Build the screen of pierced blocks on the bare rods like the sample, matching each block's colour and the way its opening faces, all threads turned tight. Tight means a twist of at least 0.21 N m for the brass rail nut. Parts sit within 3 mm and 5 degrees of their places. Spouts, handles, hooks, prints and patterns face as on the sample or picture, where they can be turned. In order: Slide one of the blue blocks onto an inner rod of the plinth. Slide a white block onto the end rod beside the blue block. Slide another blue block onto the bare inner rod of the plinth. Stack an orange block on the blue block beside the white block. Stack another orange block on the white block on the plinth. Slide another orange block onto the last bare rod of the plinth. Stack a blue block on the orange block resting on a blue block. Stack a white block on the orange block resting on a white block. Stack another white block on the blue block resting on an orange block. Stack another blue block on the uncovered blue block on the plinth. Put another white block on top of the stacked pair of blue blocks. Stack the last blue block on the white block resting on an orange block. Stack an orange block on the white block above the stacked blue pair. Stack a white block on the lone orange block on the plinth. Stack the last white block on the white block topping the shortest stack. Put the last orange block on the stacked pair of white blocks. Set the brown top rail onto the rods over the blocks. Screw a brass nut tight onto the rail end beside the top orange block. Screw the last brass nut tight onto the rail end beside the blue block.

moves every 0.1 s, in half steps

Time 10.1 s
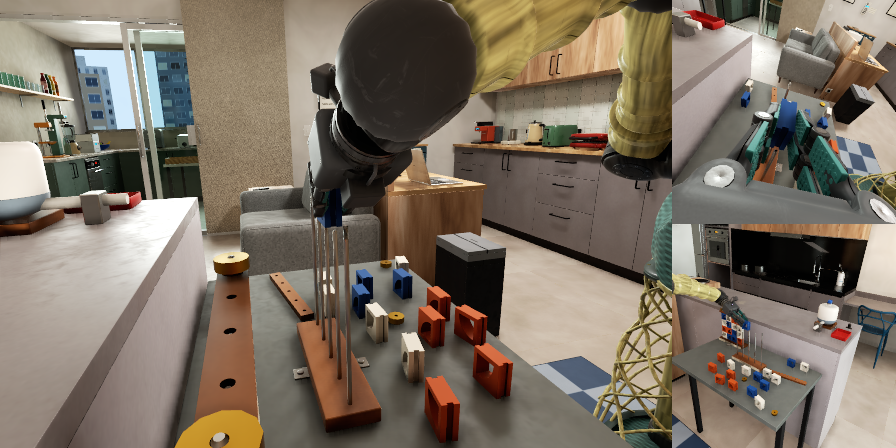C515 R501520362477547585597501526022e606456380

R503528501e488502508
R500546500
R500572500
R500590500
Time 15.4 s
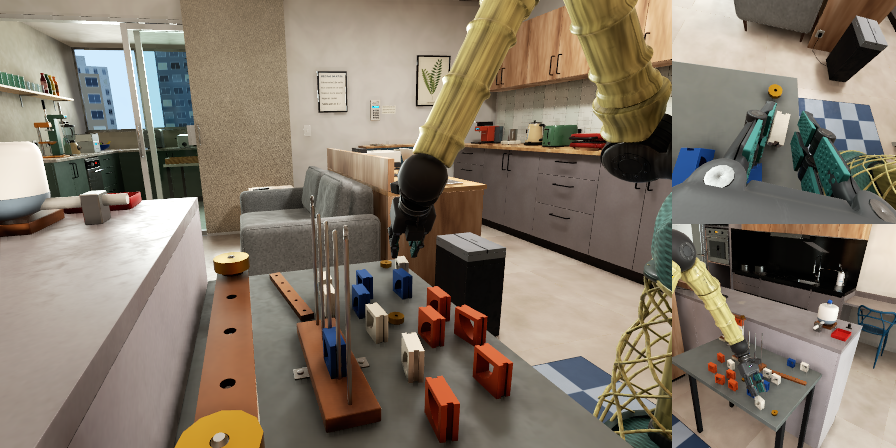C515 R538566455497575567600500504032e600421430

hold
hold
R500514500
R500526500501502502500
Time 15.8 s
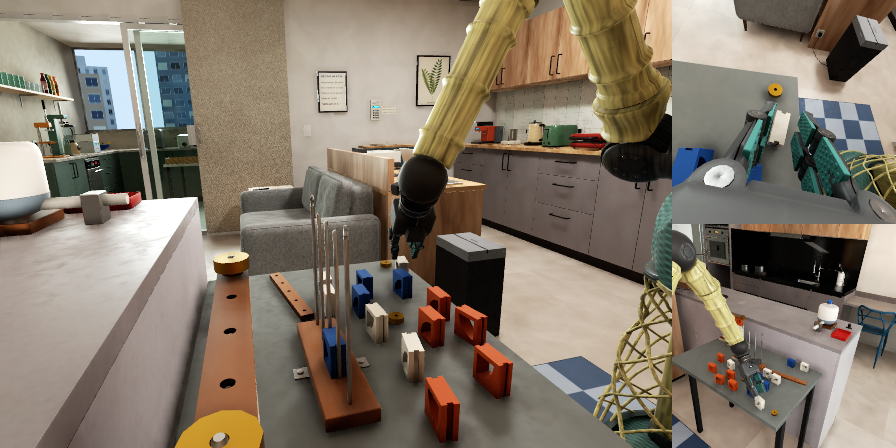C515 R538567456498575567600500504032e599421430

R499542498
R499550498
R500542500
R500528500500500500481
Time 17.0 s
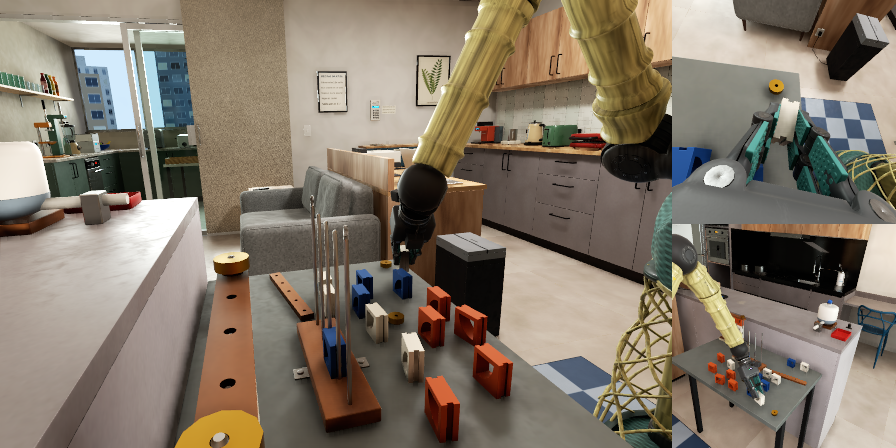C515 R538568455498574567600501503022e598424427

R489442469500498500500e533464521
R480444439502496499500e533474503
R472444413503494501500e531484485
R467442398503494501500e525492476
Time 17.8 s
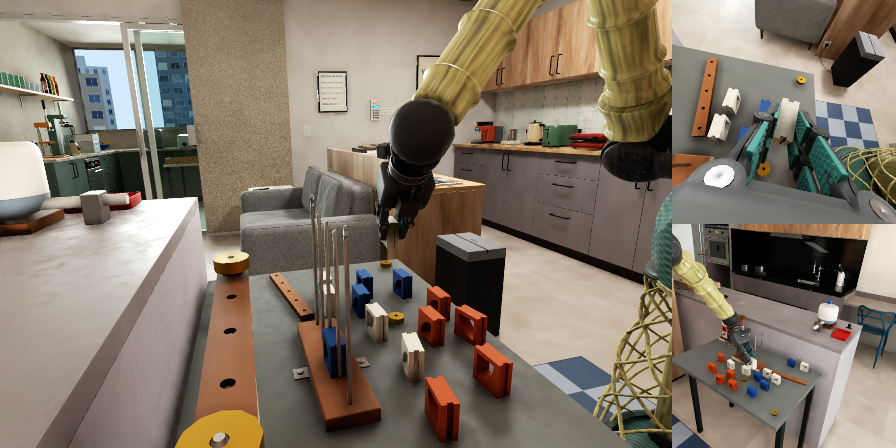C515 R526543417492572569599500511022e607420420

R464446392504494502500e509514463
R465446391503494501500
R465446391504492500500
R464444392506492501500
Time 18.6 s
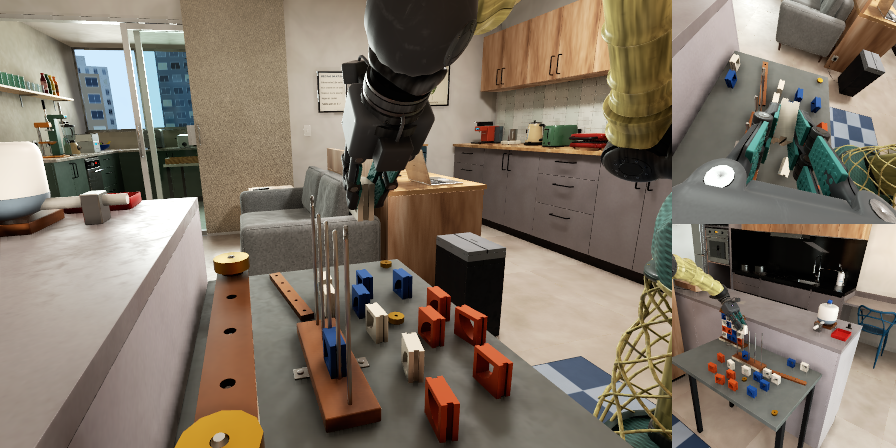C515 R510518370485568572598500521022e606434400

R464460397503492501500
R469472408
R479490435501496502500
R485506462
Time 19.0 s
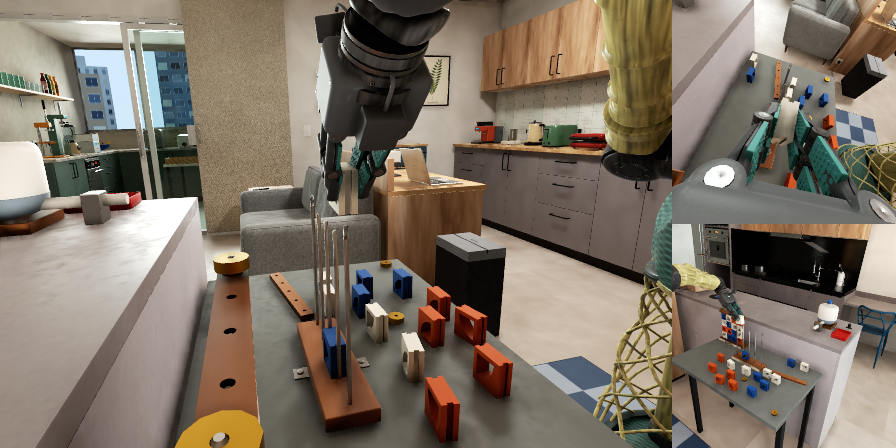C515 R505512353482568572597500524022e602447391

R493508485501498502500
R498504497
hold
hold
hold
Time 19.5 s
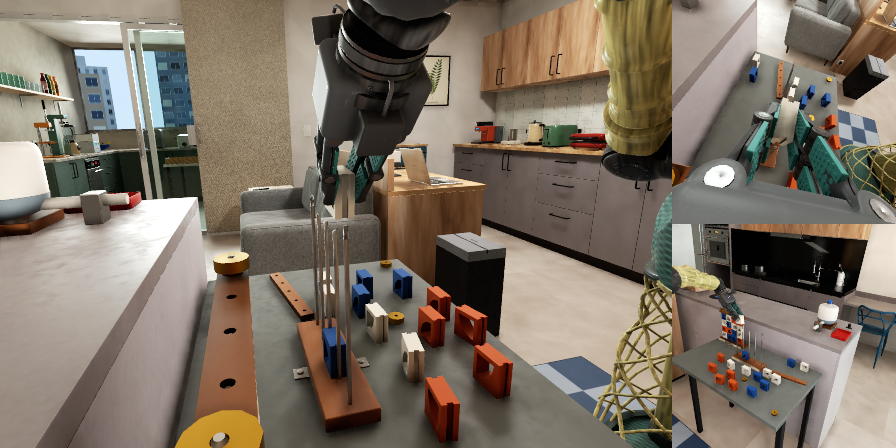C515 R504513351481567572597500525022e601449389

hold
R501502502
hold
hold
R500502500
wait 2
R500512500
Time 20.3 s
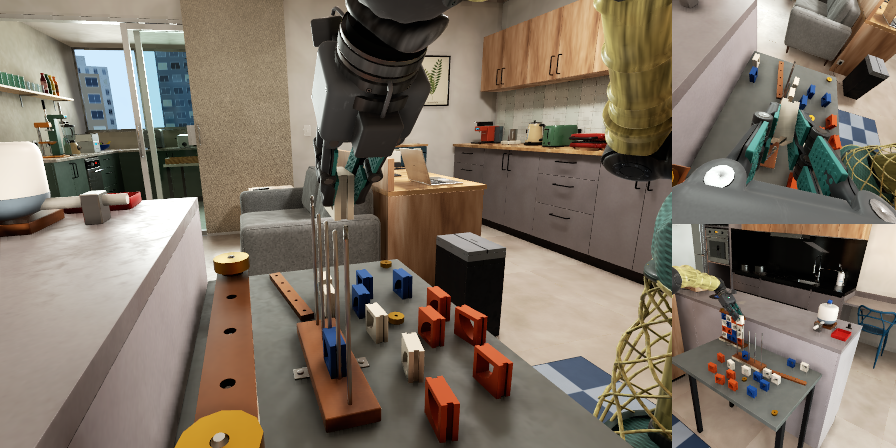C515 R504513351481567572597500525022e601449389

R502522499
R502530499
R500528500
R500520500494500499500
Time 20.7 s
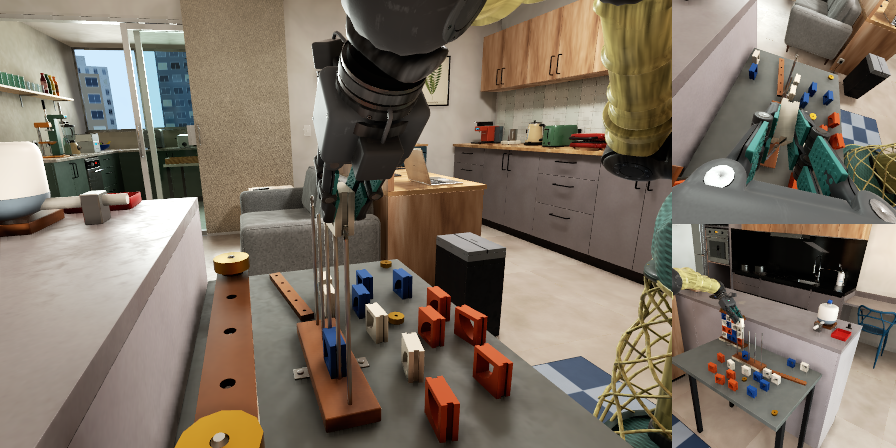C515 R504519351481567572597500525022e601451389

R501510497489500498500
R502506499486500497500
R501512502488500496500
R499528503492500498500
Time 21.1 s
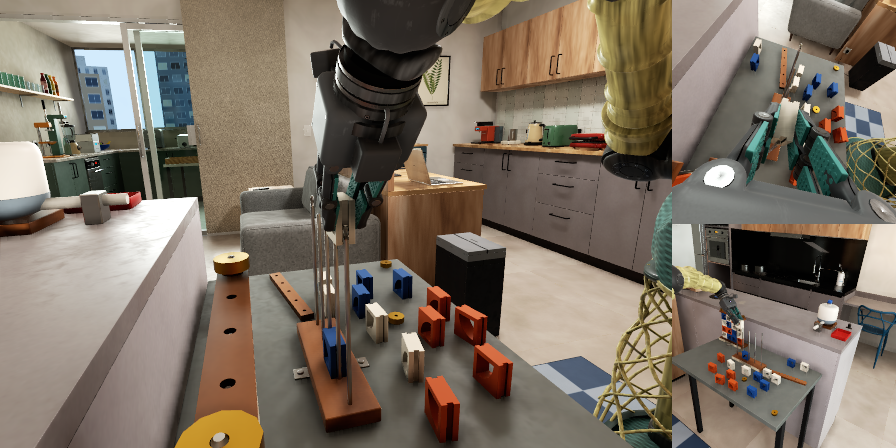C515 R504521351483573566597500525022e599449392

R500544500
R502570499e486518497
R502594499
R500608500
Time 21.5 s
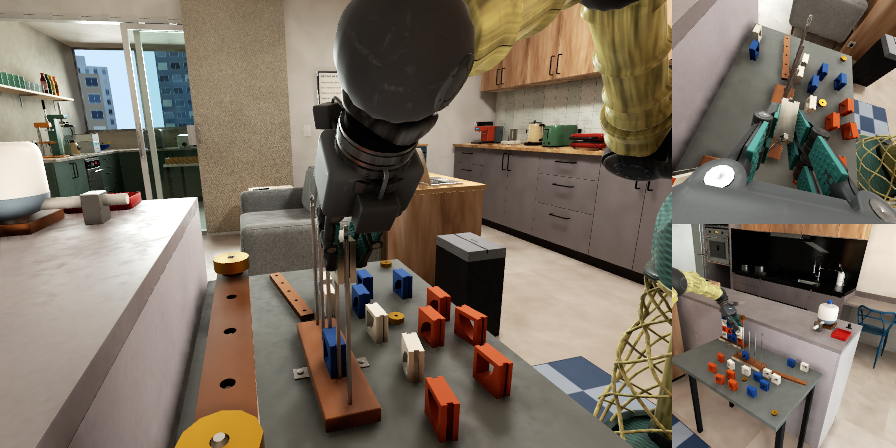C515 R504535351483574565597501525022e597453391

R500608500
R502608499
R500608500
R500600500
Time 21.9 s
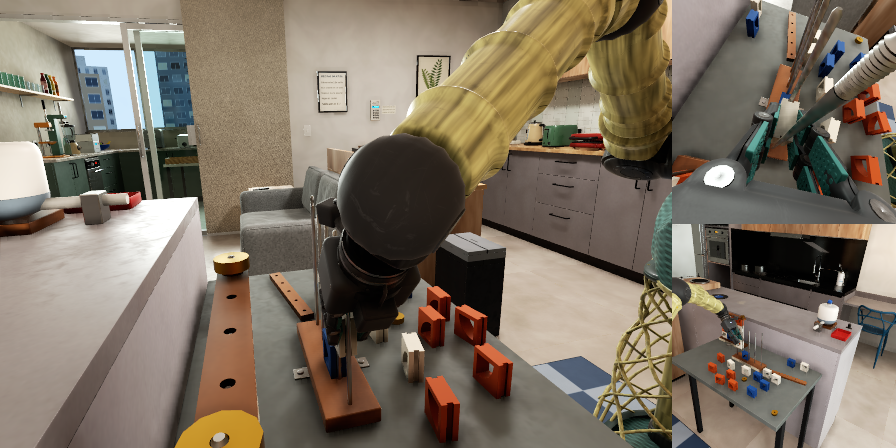C515 R504558351483574565597501525022e593464387

R500586500
R500558500
R501534502500500500516
R501514502
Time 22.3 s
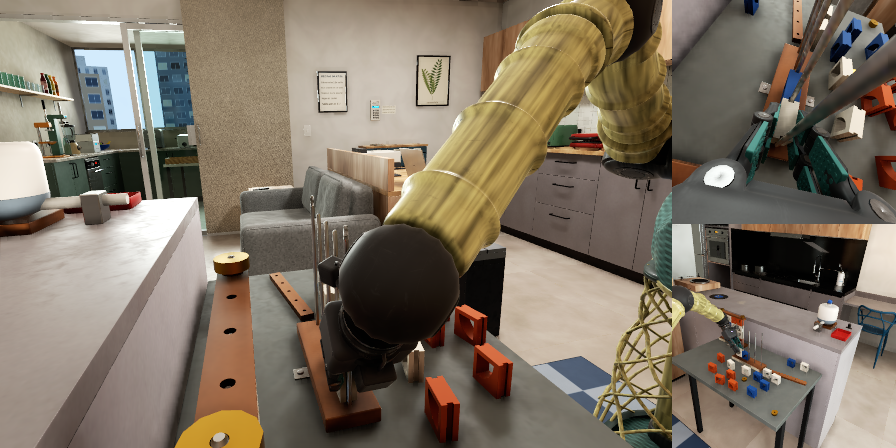C515 R504572351483574565597500525027e591471385

hold
hold
hold
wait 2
R504490483
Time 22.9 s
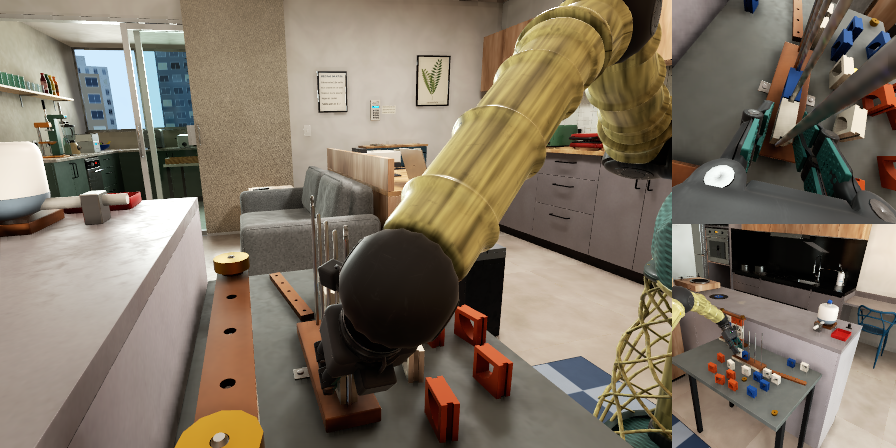C515 R504572352483574565597500525038e591471385

R509478466
R516458437
R521446422
R522452431497504499500
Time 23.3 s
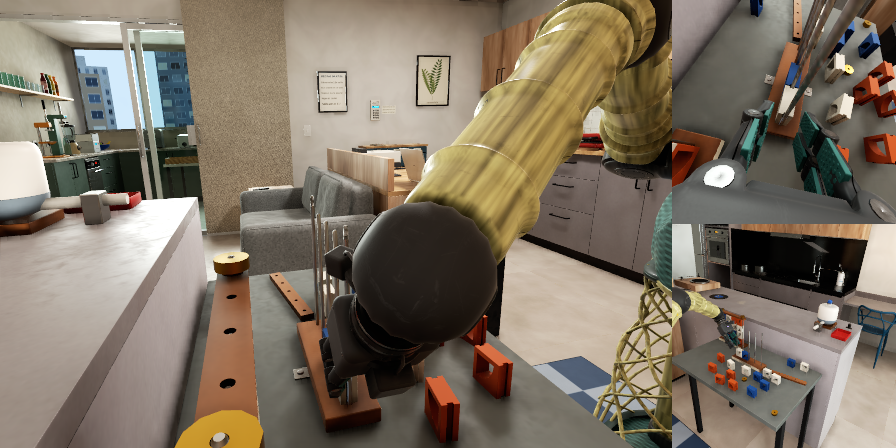C515 R507564340483574565597500525038e594474380

R524466456494510499500
R532480494489526498500
R546490523479544497500e487442542
R559498550471560500500e484408570
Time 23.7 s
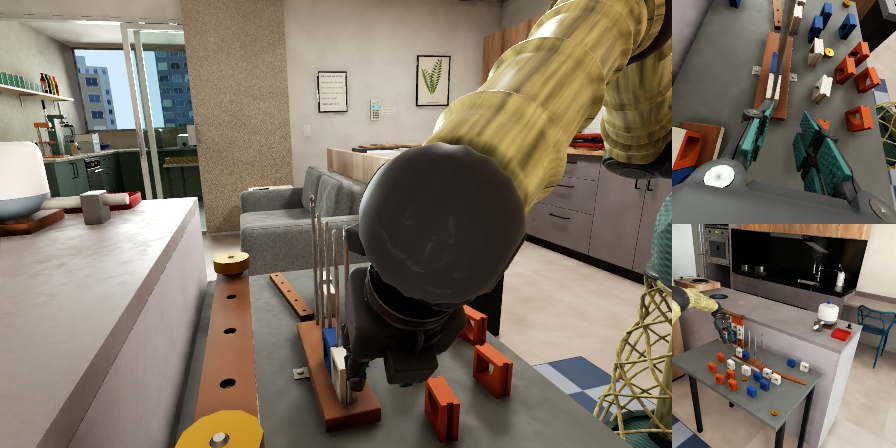C515 R514559336496580560600501506038e594469383

R565502567466568503500
R565506575466572506500
R561508580468572509500
R556510586472572511500
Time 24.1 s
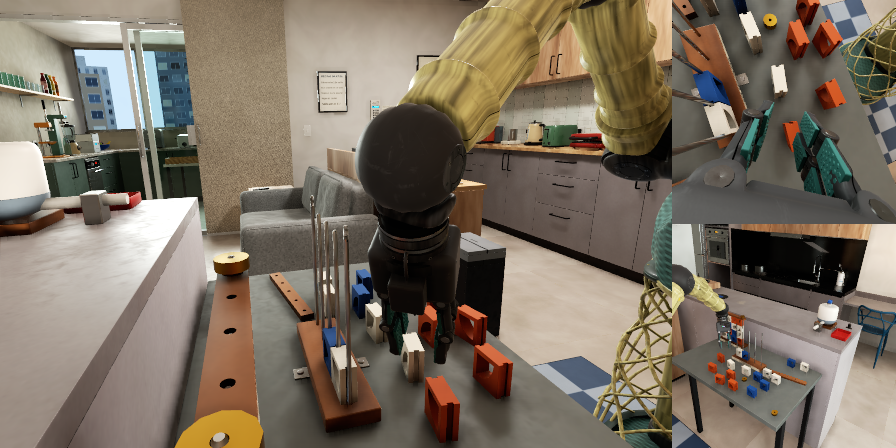C515 R527560351516592536590502457038e593446401

R547510591477574512500
R537508598483576514500
R528510606487574513500
R518510612492572510500
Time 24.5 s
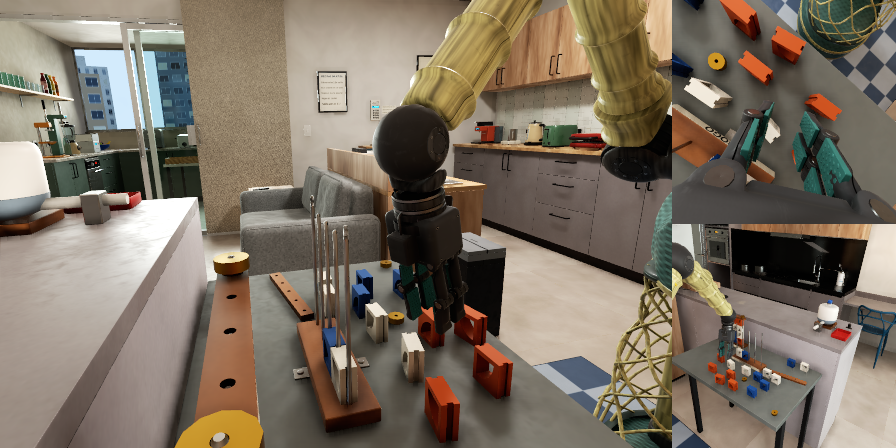C515 R535561369519597515560501420038e598428418

R507508617496572505500
R498508618501572497500
R492508617502570492500
R491508611501570483500
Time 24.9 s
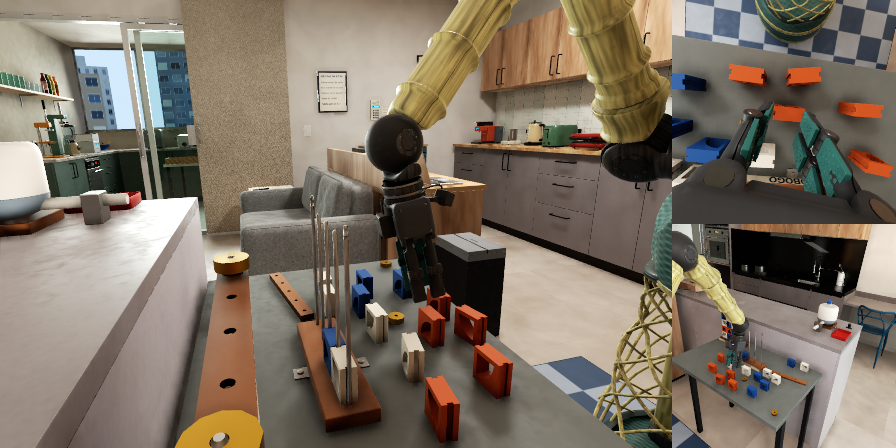C515 R536563397522598500503499400038e598421432

R494506604498570475500
R497504595494566468500
R499502587487564465500
R500502577482562464500
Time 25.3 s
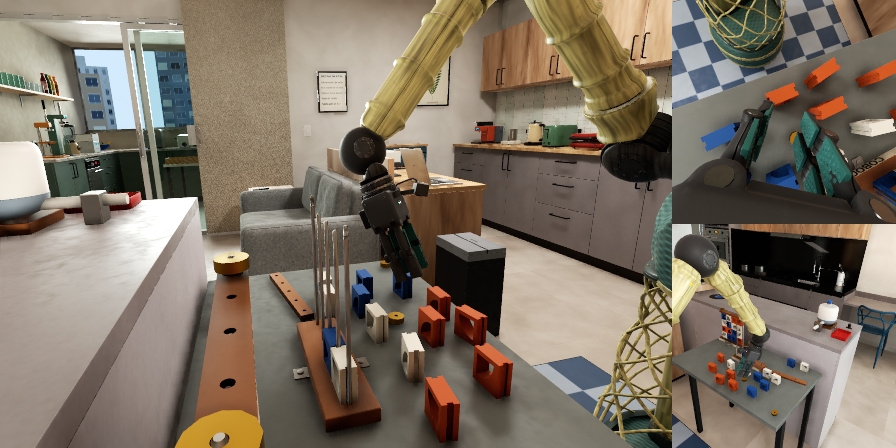C515 R535564418538590479454499411038e589423452

R500500569476560463500
R501500564471556466500
R500502559468554469500
R501502557465552472500
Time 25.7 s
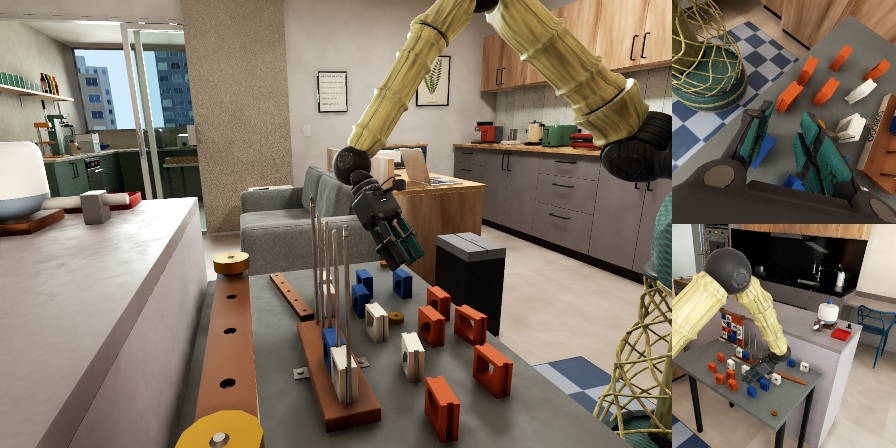C515 R534564433542571444421500439038e582429483

R498504552465548480500
R498508542470540486500
R499510532476532489500e509530594
R499512520484520494500
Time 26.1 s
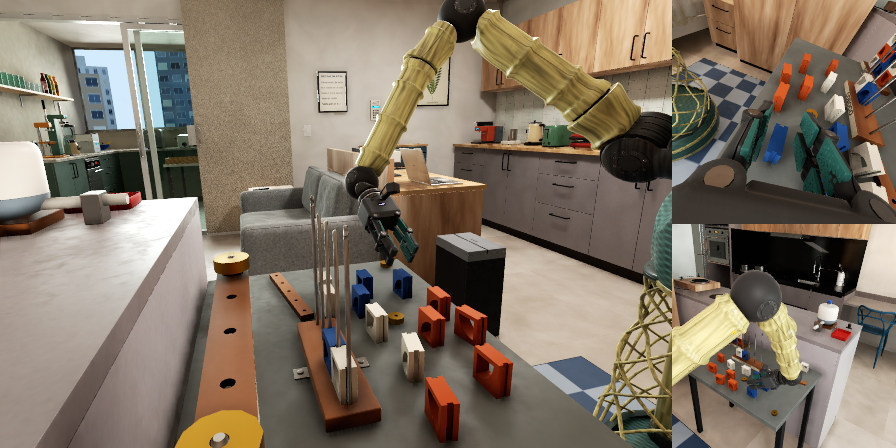C515 R534565442529551419406500466038e582438510

R499512510491512497500
hold
R500504500
hold
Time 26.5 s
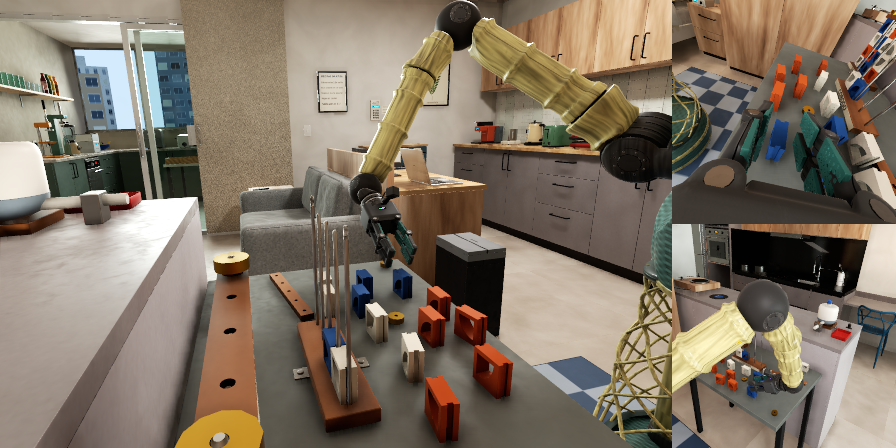C515 R534566444525547415404500472038e582440515

hold
hold
R500514500
R498526501
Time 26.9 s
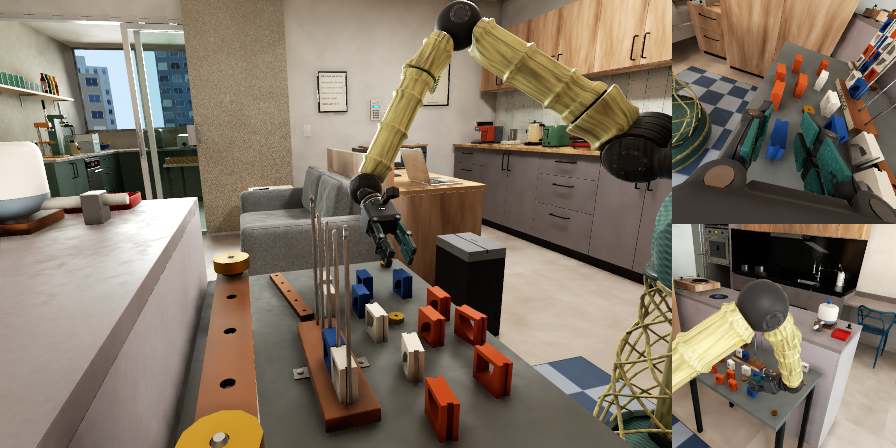C515 R534567444525547416404500472038e581441515

R498542501
R500550500
R502544499
R500528500498500501475
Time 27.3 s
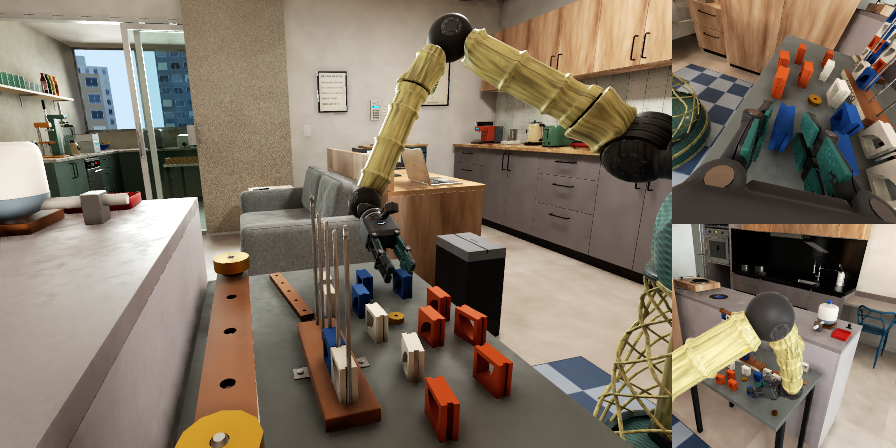C515 R533576444525547415404500471038e577448517

hold
R502504499
hold
R502500499
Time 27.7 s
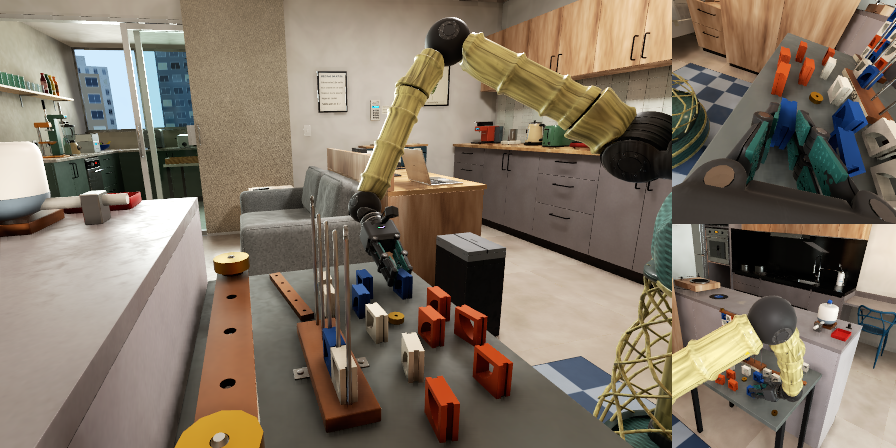C515 R533578444525547415404499471022e576449517

R500490500
R500478496
R492462481
R483448466
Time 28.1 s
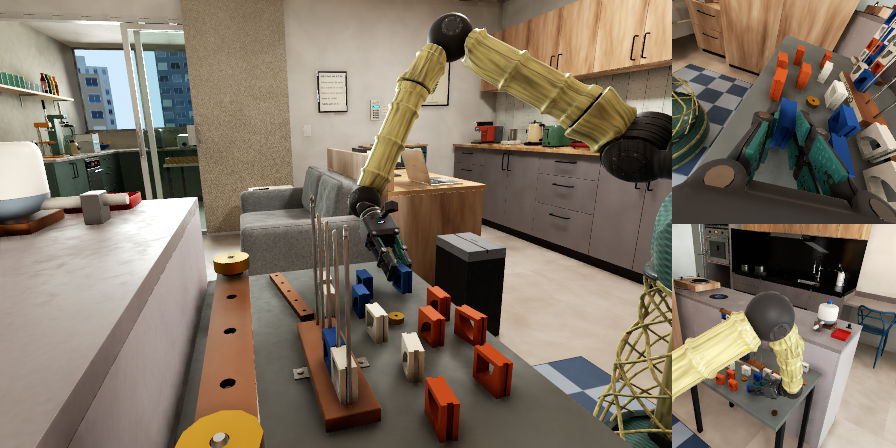C515 R532573443525547415404499472022e578446516

R470430446500502500500
R461414430
R458404420
R458404417500500500500e520448435
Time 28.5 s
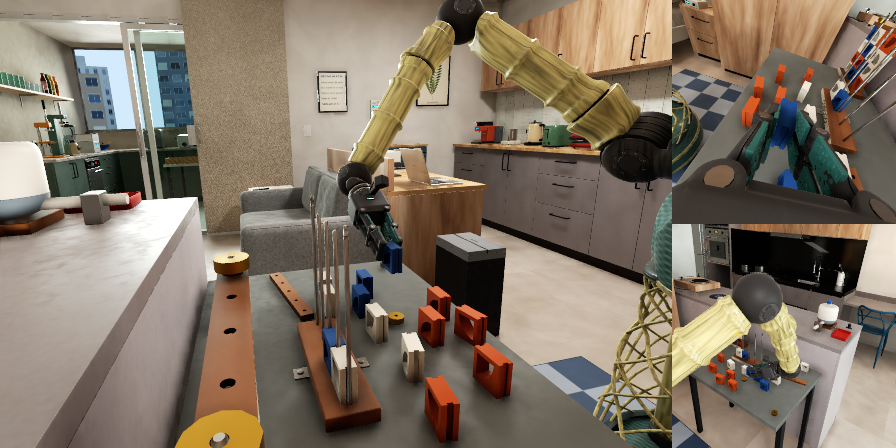C515 R525555429524547415404500472022e581437507

R459408415503498501500e519452430
R461412414503496501500e516460433
R458414413e514468436
R453414413e510476439
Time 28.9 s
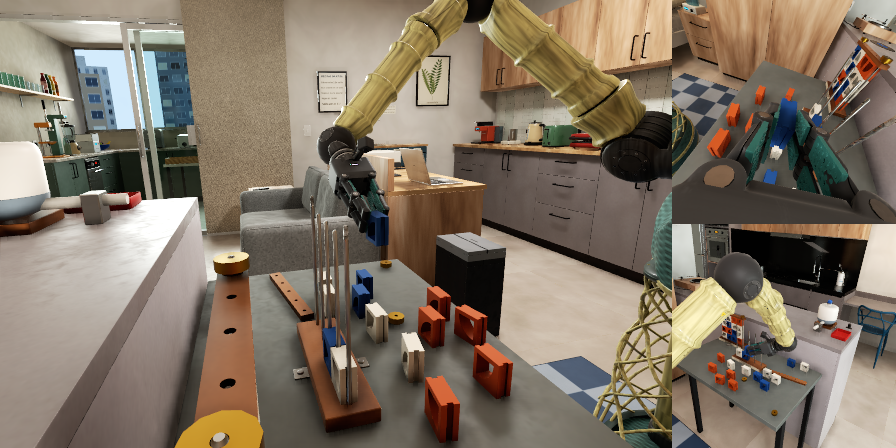C515 R515536411526549417405500470022e584429492

R446418413498504501500
R440424415497506499500
R436442423496508500500
R436464434496508500500
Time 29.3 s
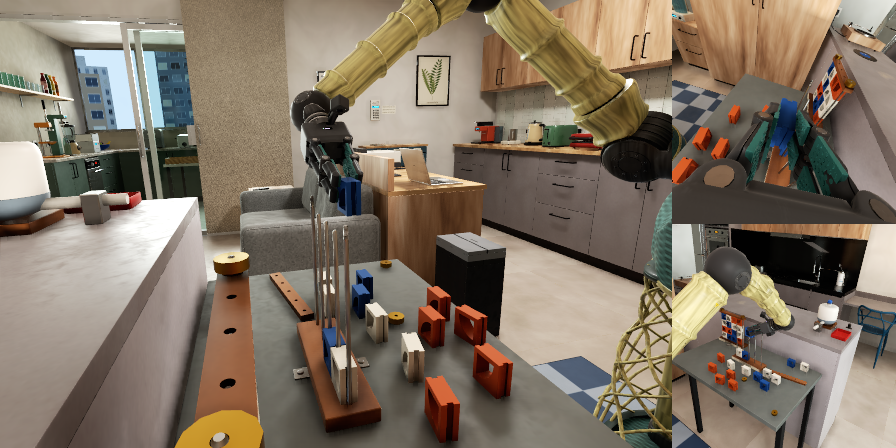C515 R503519392524548416404500473022e583428479

R452488455
R469504475
R486508493
R496504500
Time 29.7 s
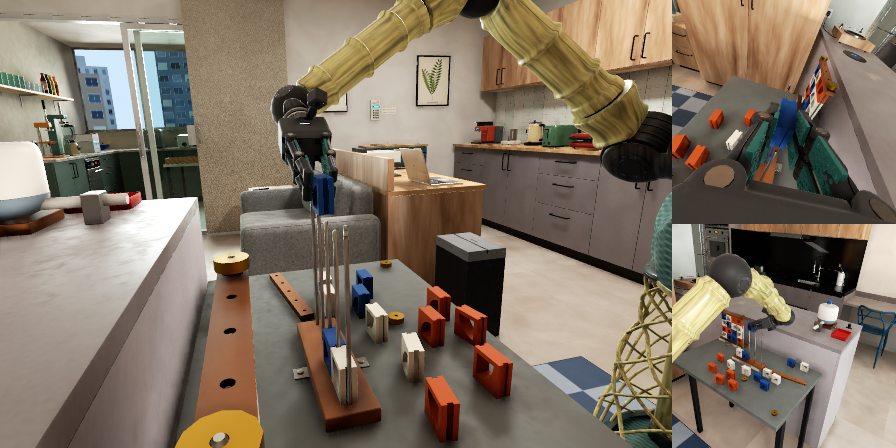C515 R495518386522547415403500475022e579432474

hold
hold
hold
hold
R502508499
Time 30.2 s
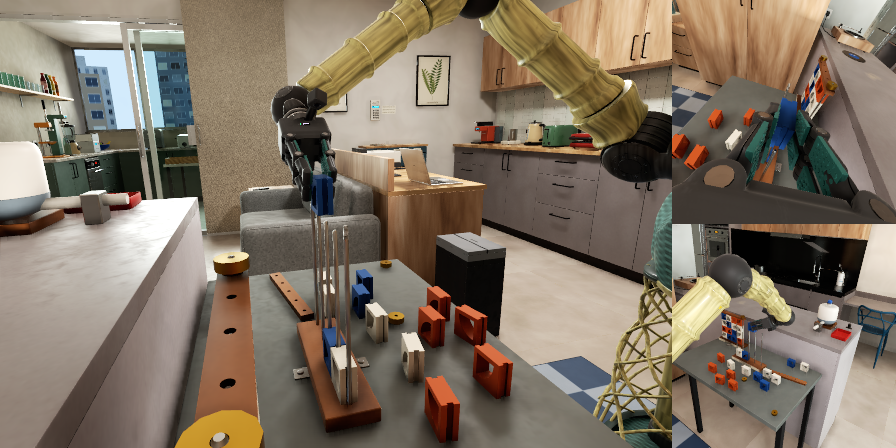C515 R495518386522547414403500475022e579432474

R501512497
R500516500
R499518503e497504495
R501536502e490510495
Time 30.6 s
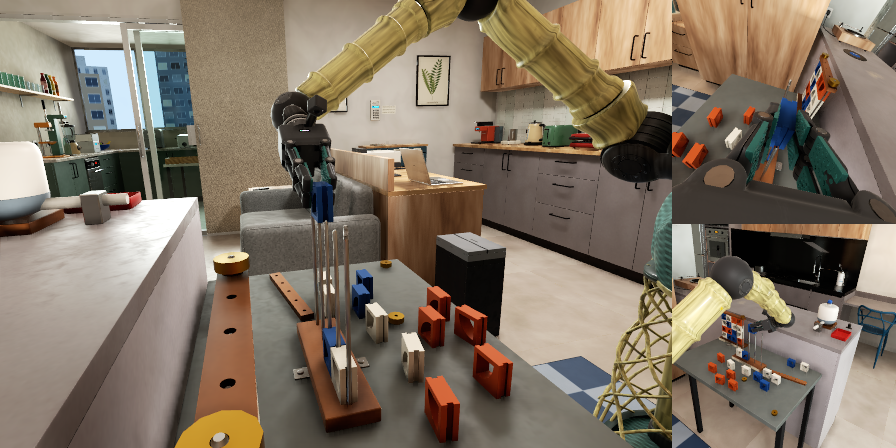C515 R495521386522547414403500475022e578433474

R500560500500500500500e482522498
R498584501e473534499
R498600501e467544497
R500606500e465548497
